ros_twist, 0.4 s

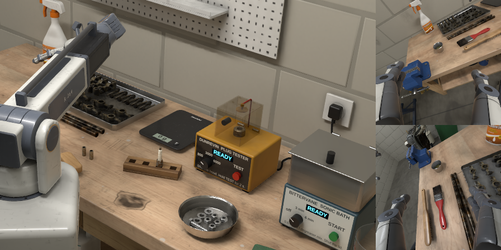R 658 -216 204, 39 69 -61, 59 -70 -41, 117, tips 0 -66 148, 12 68 148, -12 68 148. L 608 247 223, 59 -60 -54, -80 -45 -39, 126, tips 0 75 145, 12 -74 147, -12 -74 147. Camera -1152 -345 969, 87 -14 -47, -13 -99 6

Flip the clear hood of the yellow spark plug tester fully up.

right_twist: {linear: {x: -0.096, y: -0.143, z: 0.001}, angular: {x: -0.48, y: 0.35, z: -0.35}}
right_gripper: {position: 0.113}
right_thumb: {thumb_x: 0.000, thumb_y: -0.016, thumb_z: -0.010}
right_index: {index_x: 0.000, index_y: 0.013, index_z: -0.008}
right_middle: {middle_x: 0.000, middle_y: 0.013, middle_z: -0.008}
left_twist: {linear: {x: 0.000, y: 0.000, z: 0.000}, angular: {x: 0.00, y: 0.00, z: 0.00}}
left_gripper: {position: 0.126}
left_thumb: {thumb_x: 0.000, thumb_y: 0.000, thumb_z: 0.000}
left_index: {index_x: 0.000, index_y: 0.000, index_z: 0.000}
left_middle: {middle_x: 0.000, middle_y: 0.000, middle_z: 0.000}
